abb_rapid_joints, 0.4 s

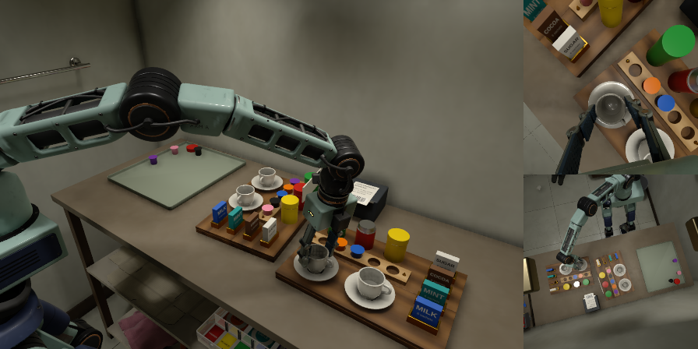R joints 57 70 17 48 -7 68 -112, 482 -475 852, 8 16 -98, 90 -43 0, 62. Torso joints 386. Base. Camera -111 -747 1424, 71 51 -49, 58 -81 -1
MoveAbsJ [57.2,70.2,17.1,47.9,-7.2,67.5,-112.0], vmax, fine, tool0;
g_MoveTo 62.5;
Set_torso [385.8];
Set_base [0.0,0.0,0.0];

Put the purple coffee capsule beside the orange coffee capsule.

MoveAbsJ [57.2,69.2,17.1,48.2,-7.1,68.1,-111.9], vmax, fine, tool0;
